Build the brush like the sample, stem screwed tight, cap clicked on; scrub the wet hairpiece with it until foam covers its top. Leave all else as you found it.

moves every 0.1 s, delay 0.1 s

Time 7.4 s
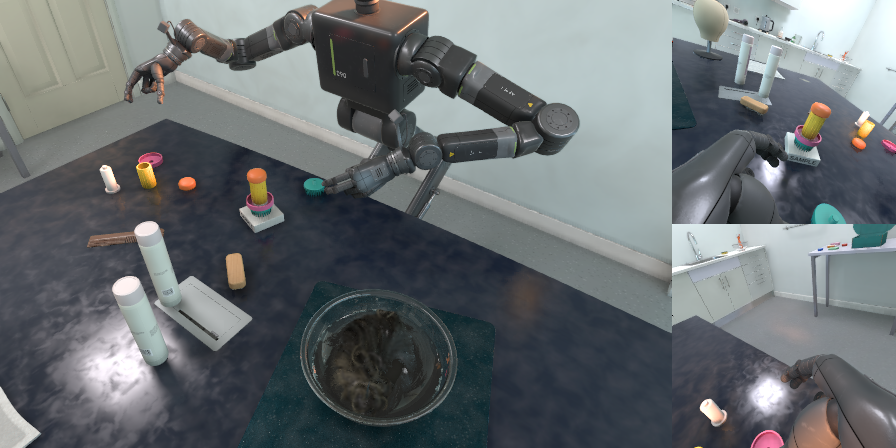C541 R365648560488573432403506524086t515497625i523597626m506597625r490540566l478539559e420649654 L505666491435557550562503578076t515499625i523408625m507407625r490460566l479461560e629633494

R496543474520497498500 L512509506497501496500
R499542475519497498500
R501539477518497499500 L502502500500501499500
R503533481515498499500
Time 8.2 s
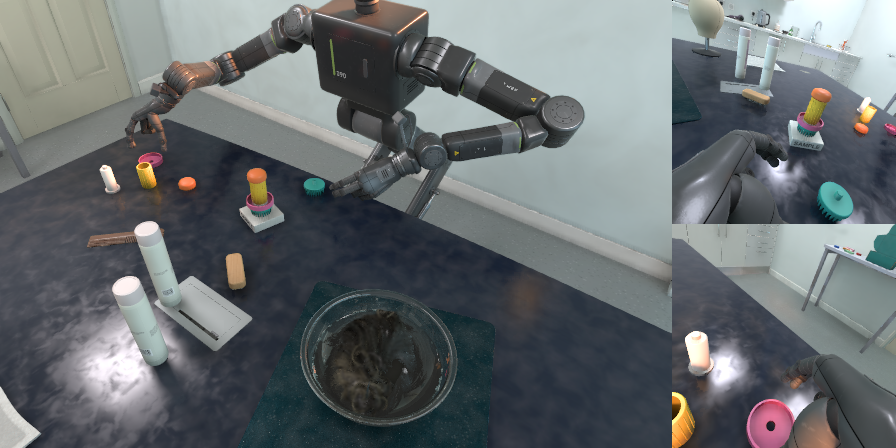C541 R365676547493594467402500519086t515497625i523597626m506597625r490540566l478539559e412653633 L509670493438561549564503577076t515499625i523408625m507407625r490460566l479461560e631629496

hold
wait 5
R500498500
hold
hold
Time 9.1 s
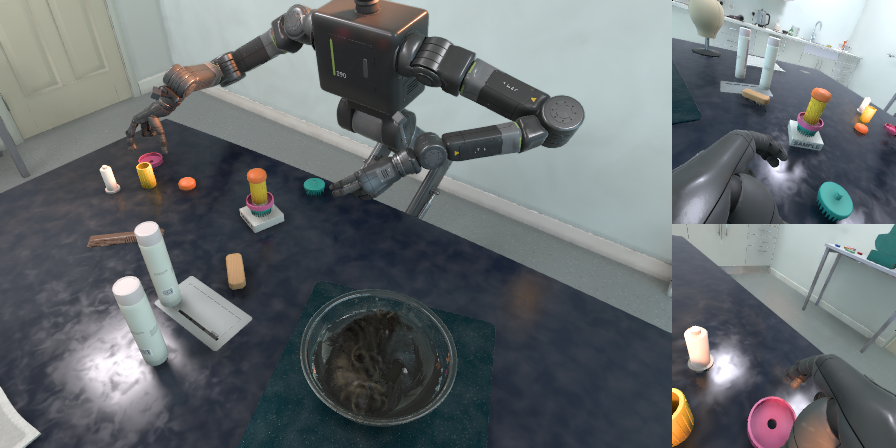C541 R365678547494594466402500518086t515497625i523597626m506597625r490540566l478539559e412654633 L509670493438561549564503577076t515499625i523408625m507407625r490460566l479461560e631629496

hold
R500505500t500501500i500499500m500499500
R500510500t500503500i500501500m500498500
R500516500t500508501i500498500m500496500r500500498l501501499
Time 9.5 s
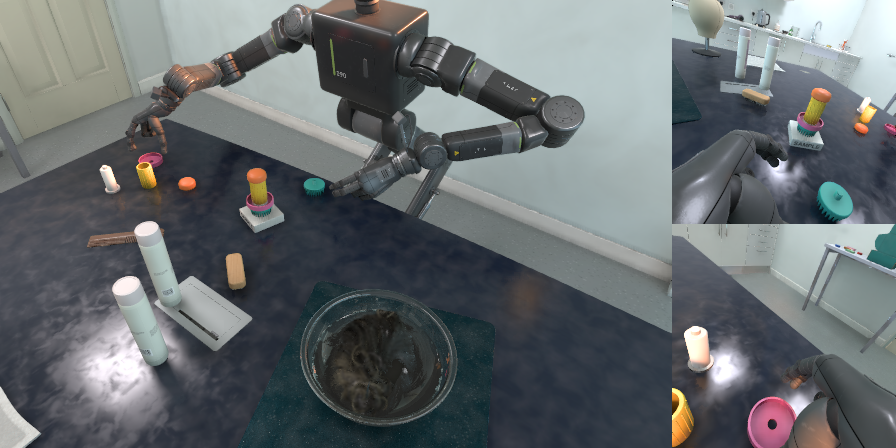C541 R365679547494594466402500518085t515497625i523597626m506597625r490540566l478539559e412654633 L509670493438561549564503577076t515499625i523408625m507407625r490460566l479461560e631629496

R499516500t500503500i500497500r499500500l501500500
R500515500t500506499i500491499m500492500r500500501
R500510500t500508499i500491499m500488500r500500501l500500501
R500505500t500510500i500490500m500488500
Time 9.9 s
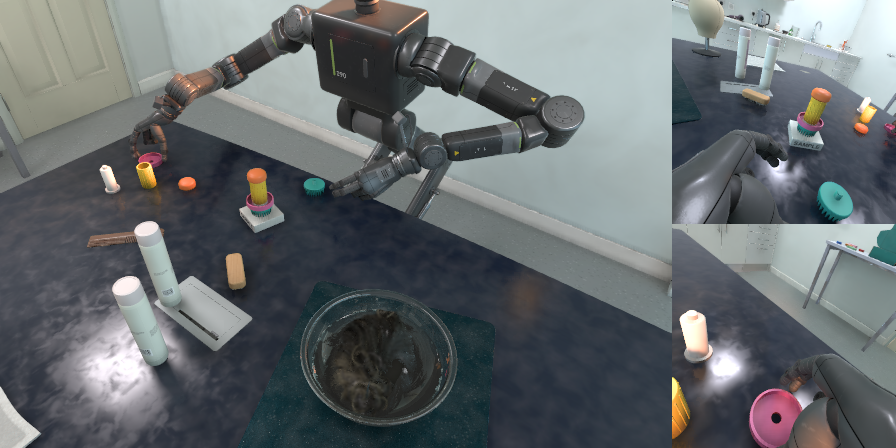C541 R364685547494594466402500518071t515504625i523590626m506590625r490540566l479539559e414656633 L509670493438561549564503577076t515499625i523408625m507407625r490460566l479461560e631629496

Rt500510500i500489500m500490500
Rt500504500i500499500m500499500r500500499
Rt500510500i500499500m500498499r500500497l500500498
Rt500516499i500497500m500496499l501500497
